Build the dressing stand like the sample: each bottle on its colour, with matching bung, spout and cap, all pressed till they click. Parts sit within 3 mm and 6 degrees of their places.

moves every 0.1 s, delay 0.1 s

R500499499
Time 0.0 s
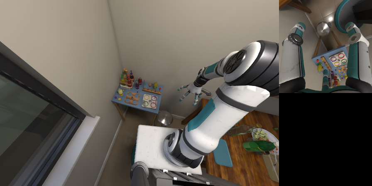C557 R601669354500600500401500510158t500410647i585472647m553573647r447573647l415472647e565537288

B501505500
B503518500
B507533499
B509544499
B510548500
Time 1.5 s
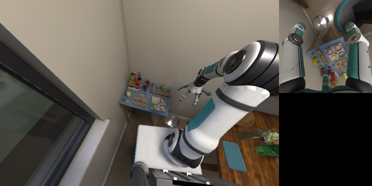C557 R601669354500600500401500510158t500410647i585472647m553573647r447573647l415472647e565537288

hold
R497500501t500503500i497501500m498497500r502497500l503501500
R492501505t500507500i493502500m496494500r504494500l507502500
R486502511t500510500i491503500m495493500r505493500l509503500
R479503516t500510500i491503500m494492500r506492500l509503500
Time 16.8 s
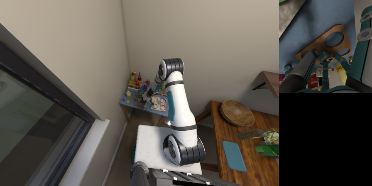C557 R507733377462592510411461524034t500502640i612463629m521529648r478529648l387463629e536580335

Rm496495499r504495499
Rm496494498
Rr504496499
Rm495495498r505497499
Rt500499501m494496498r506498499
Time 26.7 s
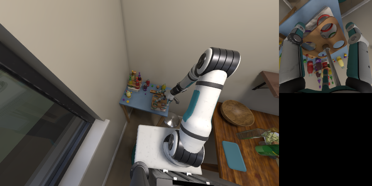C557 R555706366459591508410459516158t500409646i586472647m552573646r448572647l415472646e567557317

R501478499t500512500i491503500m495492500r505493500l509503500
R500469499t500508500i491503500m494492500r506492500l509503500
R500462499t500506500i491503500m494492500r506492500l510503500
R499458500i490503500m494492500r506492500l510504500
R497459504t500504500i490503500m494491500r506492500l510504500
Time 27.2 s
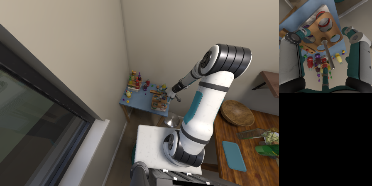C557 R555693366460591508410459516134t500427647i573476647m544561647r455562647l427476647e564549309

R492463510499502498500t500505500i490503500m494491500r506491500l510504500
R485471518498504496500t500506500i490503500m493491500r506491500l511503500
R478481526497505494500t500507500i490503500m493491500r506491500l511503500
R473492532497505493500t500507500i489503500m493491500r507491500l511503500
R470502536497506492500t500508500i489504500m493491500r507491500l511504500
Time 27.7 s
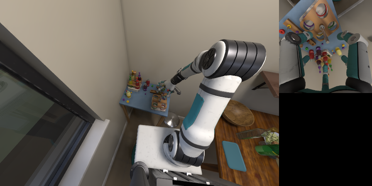C557 R549676374465593507409464522107t500435647i558481647m535548647r464549647l443481647e557542302

R469510538497507492500t500508500i489504500m493491500r507491500l511504500
R468516538498508492500t500508500i489504500m493490500r507491500l511504500
R468521538498508492500t500509500i489503500m493490500r507491500l511504500
R469524538497507491500t500510500i489503500m493490500r507491500l511504500
R469526538497507491500t500511500i494502500m497496500r503495500l505502500
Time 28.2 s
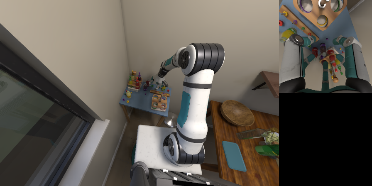C557 R533683394481598505408480535076t500448647i541487647m524534647r475535647l460487647e546552315

R469527537498508492500t500511500i494502500m497496500r503495500l505501500
R471527535499507493500t500511500r503496500
R476525529499506493500t500502500i496502499m498497499r503496499l504501499
R482522522499505495500t500505498i489504496m494491496r507491496l511503496
R489519514499503497500t500503500i499500500m500499500r500499500l501500500
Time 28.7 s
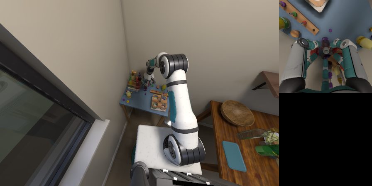C557 R518697413496600501412496547053t500463647i532489647m519527647r480527647l468489647e534573331

R494513507t500504499i497501499m498497499r502497499l503501499
R498505502501501499500t500508498i491503497m495493497r505493497l508503497
Rt500501501i503499501m502503501r498503501l497499501
R501499499
hold
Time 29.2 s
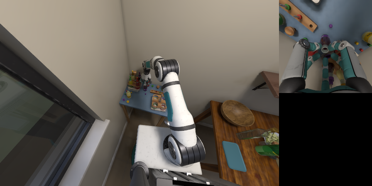C557 R514703417500600500413500550038t500470645i524492644m515520644r485520644l476492644e531582335

Rt500499500
hold
hold
R502498498
hold
hold
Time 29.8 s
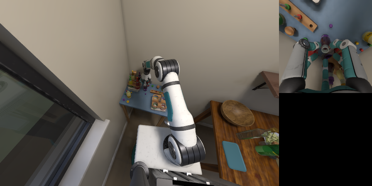C557 R515703417500600500413500550050t500467647i531490647m519526646r481526647l469490646e531582335

hold
R501506499t500503500i497501500m498498500r502498500l502501500
R501513498t500507500i494502500m496495500r504495500l506502500
R501514498t500509500i491503500m495493500r506492500l509503500
R501510499t500510500i489503500m494491500r507491500l510504500
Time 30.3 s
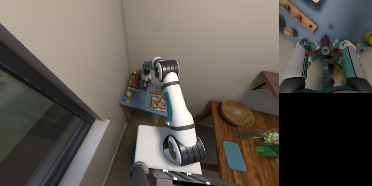C557 R515706417500600500413500550044t500470647i528491647m518524647r482525647l471491647e531583336

R501505499t500502499i497501499m498498499r502497499l502501499
Rt500507497i490503495m494492496r506492495l509503496
Rt500503500i497501500m499498500r502498500l502501500
Rm499498501r501498501l502500501
Rt500499500i500501500m501500500r499500500l500499500
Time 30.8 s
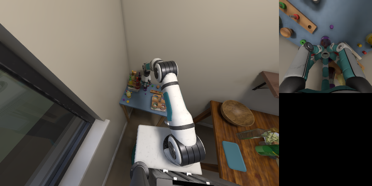C557 R515709417500600500413500550023t500481645i518494645m511516645r489516645l481494645e531585336

R502498498t500505496i491503494m495493495r505493494l508502495
R504492496t500510494i485505490m491487491r509487491l515505491
R508485493t500511494i483505489m490486490r510486490l517506490
R514477487l516506491
R521471481i484505491l515506491
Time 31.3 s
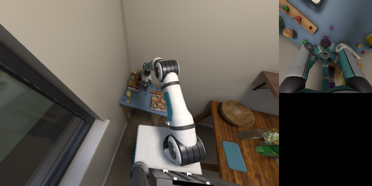C557 R516707415500600500413500550019t500482644i517495644m510514644r490514644l483494644e532582335

R527468476499500500500m491488492
R532468472i485505491
R534469470
R535471469
R535476469
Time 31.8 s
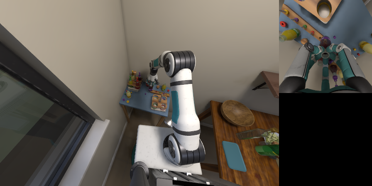C557 R530692403500600500413500550019t500482644i517494645m510514644r490514644l483494644e539563325

R535482470
R534489470
R534494469
R534499469
R533502470
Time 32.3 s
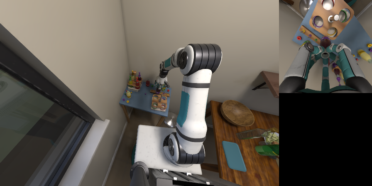C557 R548684388500600500413500550019t500482644i517494645m510514644r490514644l483494644e548551314

R529505474
R524506479500500500500
R517505485
R510504490
R505502495
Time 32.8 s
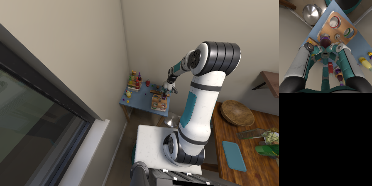C557 R562687376499600500413499550019t500482644i517494645m510514644r490514644l483494644e554547309

hold
hold
hold
R499500499500500499500
R498502500500500498500
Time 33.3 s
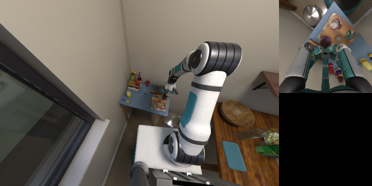C557 R563688375500600500413500550019t500482644i517494645m510514644r490514644l483494644e554547309

R499505500m492487491r508487491
R500507499
R501512499
R501516499
R501521498
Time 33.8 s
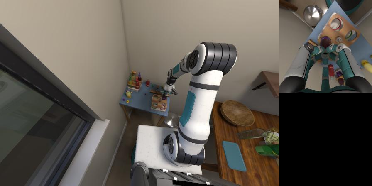C557 R562692375502600500413502550019t500482644i517494645m510513644r490514644l483494644e554550312

R502521497
R502518497
R501513499
R500507499
R500503499
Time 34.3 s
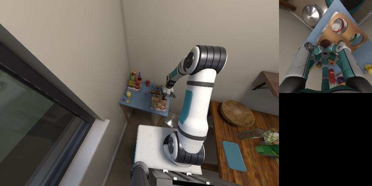C557 R563703375501600499413502550019t500482644i517494645m510513644r490514644l483494644e555555318

R501500499
R501499499
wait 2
Rt500505497i492503495m496494496r504493496l508503495
Rt500499500i499500500m500499500r500499500l501500500
Ri501500500m500501500r500501500l499500500
hold
R501498499t500500499i500500499m500500499r500500499l499500499
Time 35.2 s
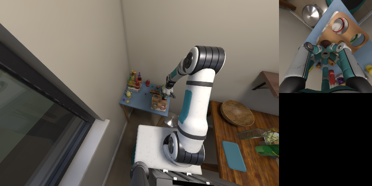C557 R562704375501600500413501550023t500481645i518494645m511515645r489516645l481493645e555556319

R501497499t500499500i501500500m501500500r499500500
R501490499t500497500i502499500m502502500r498502500l498499500
R501484499i502499500
R501481503t500499500
R502482510t500498501i503499501m501502501r499502501l498500501
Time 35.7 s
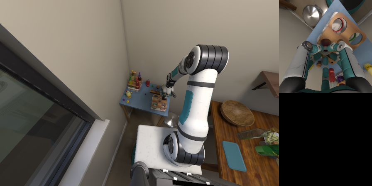C557 R563699375502600500413501550028t500478645i520493645m513517645r487518645l480493645e555554317

R504487521500501500500t500497501i504499501m502503501r498502501l497500501
R506494531500503501500t500497501m502503501r498503501l496499501
R508499541500504501500t500498501m502503501r498502501l497499501
R510502548500503501500t500498501m501502501r499502501
R510505551500503500500i501500501
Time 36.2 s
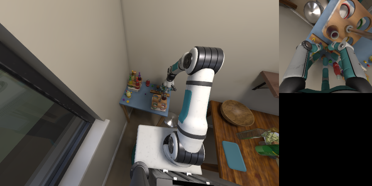C557 R565695391501600499415501553035t500475646i524492646m515520646r485520646l476492646e555557320

R509507550501504500500
R508507543501503500500
R507507535501503501500
R505506524
R503505514501501500500
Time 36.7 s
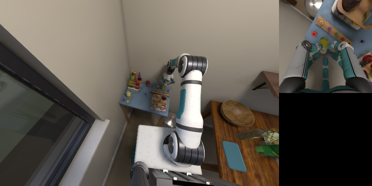C557 R569699414500600499419500558037t500474646i525492647m516521646r485521646l475492646e558575332

R502503506
hold
hold
hold
R500509499t500502500i498501499m499498500r501498500l502501500
R500518499501500500500t500504498i494502497m497496498r503496498l504502498
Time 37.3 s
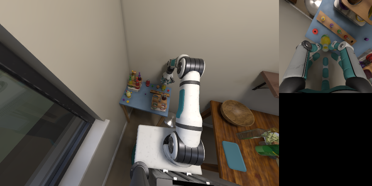C557 R570701417500600500419500558037t500474646i525492647m516521646r485521646l475492646e558579334

R500520499t500501500i498500500m499500500r500499500l500500501
R501515499t500501499i498501499m498498499r501498499l502501499
Rt500506498i491503496m494492496r506492496l509503496
R501502498t500499500i500500501m501500500r500501500l501500500
Rt500503499i495502498m497496498r503496498l505502498
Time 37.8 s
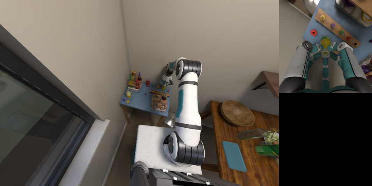C557 R570709417500600500419500558027t500478645i520494645m512517645r488517645l480494645e558584336

Rt500497502i505498502m503504503r497504503l496498503
Ri502499502m502503502r498502502l497499502
Rt500501502i503499502r497503502l496499502
R500500499t500504501
Rt500505500i501500500
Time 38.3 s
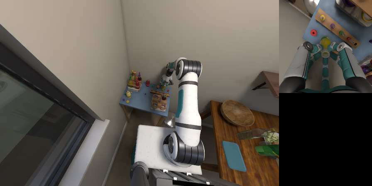C557 R570709417500600500419500558030t500478647i522493647m514519646r486519646l478493647e558584336

Rt500503498i495502498m497496498r503496498l505501498
Rt500506496i488504495m493490495r508490495l512504495
Rt500511494i481506491m489485492r512485491l518506491
Rt500513493i482506489m489485490r512484490l518506490
R501497499r510485490
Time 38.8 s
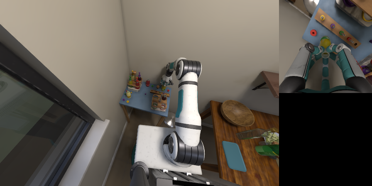C557 R569709417500600500419500558020t500483645i516495645m511514645r489515645l483494645e558584336

R501492499
R500484499t500511494
R496475497
R491468494500499500500
R482465491500497500500
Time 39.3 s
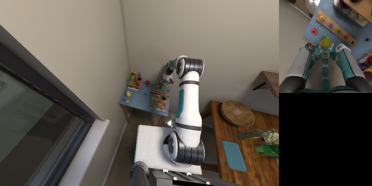C557 R568702416500600500419500558019t500483645i516495645m510514645r489515645l483494645e558580335

R473465486500495500500
R464468479500493500500
R460472473500492500500
R460479467499492500500
R464484463499492501500
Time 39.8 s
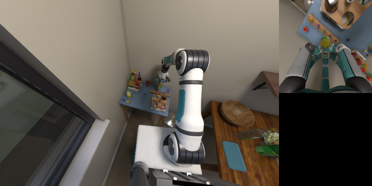C557 R551686406500600501413500549019t500483645i516495645m510514645r489515645l483494645e550563325

R470490457499491501500
R476493454500491500500m491486491l516507490
R482497451500492500500
R488499449499492501500
R496502447499492501500
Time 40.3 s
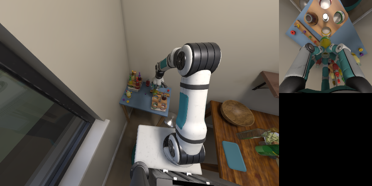C557 R537683383500600501406500535019t500483645i516495645m510514645r489515645l483494645e543549312

R501503449500492500500
R504505455500493500500
R505506463499494500500
R505507474499496500500
R504507484500497500500
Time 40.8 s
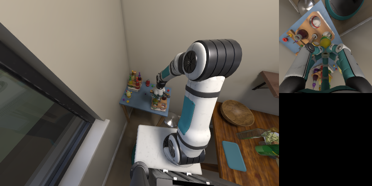C557 R538686360500600500403500522019t500483645i516495645m510514645r489515645l483494645e543541301

hold
R502500497
hold
hold
R502498499500500501500m492485491r509485490
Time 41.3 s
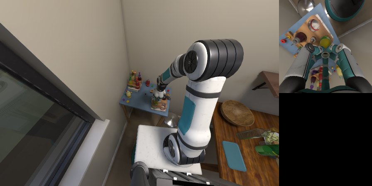C557 R538688358500600501402500521019t500483645i516495645m510514645r489515645l483494645e543541300

R502499499
R502502499500500501500
R501506499
R501512499
R501517499
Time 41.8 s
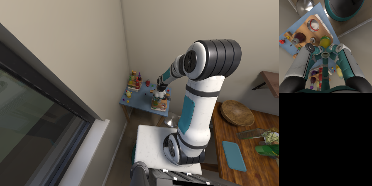C557 R539690358499600500402499520019t500483645i516495645m511514645r489515645l483494645e544542301

R501521499
R501522499
R501518499
R501513498
R501507498
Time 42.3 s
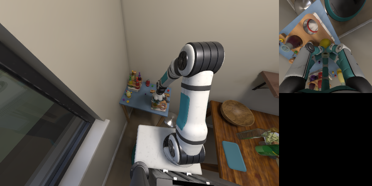C557 R539701358499600500402499520019t500483645i516495645m511514645r489515645l483494645e543548310

R500503498
R500500499
hold
hold
Rt500506497i491503495m496492495r505492495l509503495
R501498499t500499500i499500500m500499500r500499500l501500500
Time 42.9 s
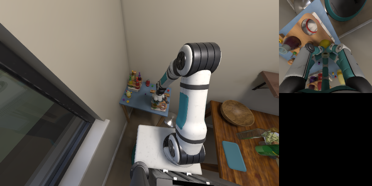C557 R539703358499600500402499520020t500483645i516495645m511514645r489515645l483494645e543549312

Ri501500500m500501500r500501500l499500500
Rm500501500r500501500
R501498499t500500499i500500499m500500499r500500499l500500499
R501497499t500499499i501500499m501500499r499500499l499500499
R501493499t500495500i505499500m503504500r497504500l495499500
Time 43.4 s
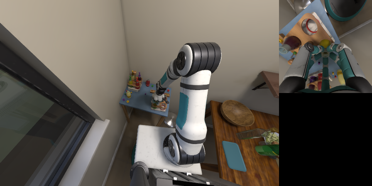C557 R539703358499600500402499520024t500481645i518494645m512516645r488516645l481493645e543549312

R500488499t500490501i510497501m506509501r494508501l490497501
R497485501t500488501i511496501m507510501r493509501l489497501
R491485503500498500500t500492501m505507501r496507501l492498501
R481487509500496500500t500496501r498504501l496499501
R471489513500495500500i502499501
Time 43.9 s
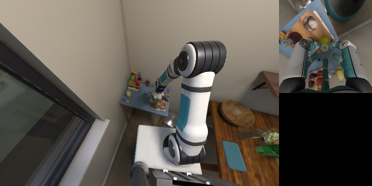C557 R536696359499600500402499519048t500468646i529490646m519525646r481526646l470490646e542546308

R461493518500494500500
R455497521500492500500
R452501523500492500500
R451503523500492501500
R451505523500492501500
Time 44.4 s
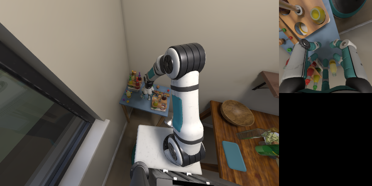C557 R513695370500600500400500506049t500467647i531489647m519526646r481526647l469490647e532550311

R451506523500491500500
R451507523500491500500
R451508523500492501500
R451508522501492501500
R453508522501492501500
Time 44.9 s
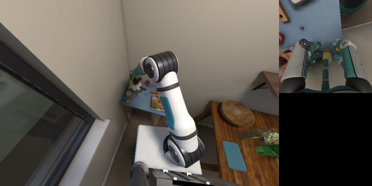C557 R487699383500600499400500491049t500467647i531489647m519526646r481526647l469490647e519562318

R459507519501493500500
R467507515500494500500
R477506510500496501500
R487504506501498501500
R494501502501499501500
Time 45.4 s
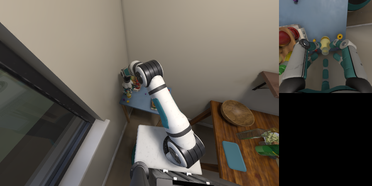C557 R468703391500600499402500480049t500467647i531489647m519526646r481526647l469490647e509575323

hold
R501499499
hold
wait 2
R501506499t500504500i496502500m498498501r502497500l503501500
R501512499t500507500i493503500m496495501r504494500l507502500
